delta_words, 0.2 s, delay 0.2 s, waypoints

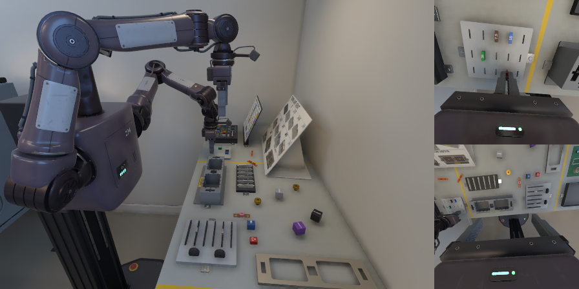R 15 181 652, 0 100 0, -9 0 -100, 110. L -36 502 993, 0 100 0, -8 0 -100, 4. Base. Camera 536, -1 43 90, 100 2 0

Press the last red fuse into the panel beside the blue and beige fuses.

R left 1 tipaway 0 L right 5 up 41 away 41 tipaway 1 close 4 B500500500
